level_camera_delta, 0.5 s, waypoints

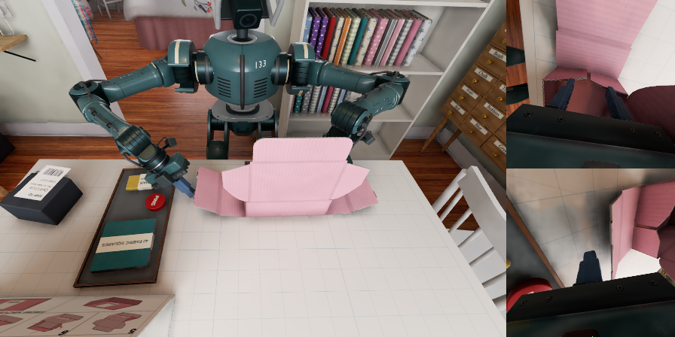R -166 554 407, 54 83 -13, 84 -53 11, 0. L 223 503 427, 1 100 -1, 3 -1 -100, 58. Base. Camera 584, 2 74 68, 100 -3 0

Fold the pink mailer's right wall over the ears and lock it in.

R519502499500497496512 L500508498501500501499 B500500500
